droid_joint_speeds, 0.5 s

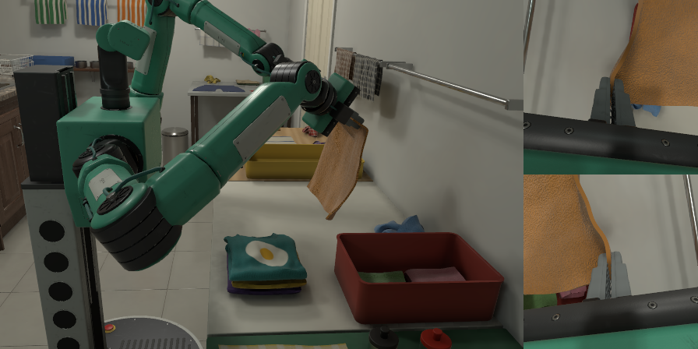R joints 114 71 -80 109 -80 55 -63, 611 -312 405, 74 50 -45, 52 -1 85, 3. L joints 168 -6 -147 103 -29 0 -46, 608 -101 402, 73 -50 -46, -53 0 -85, 3. Torso joints 504. Base. Camera 315 -1192 610, 11 93 -34, 99 -10 3

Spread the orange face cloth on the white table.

[0.00, 0.00, 0.00, 0.00, 0.00, 0.00, 0.00, 0.97, 0.00, 0.00, 0.00, 0.00, 0.00, 0.00, 0.00, 0.97, 0.000, 0.000, 0.000, 0.000]
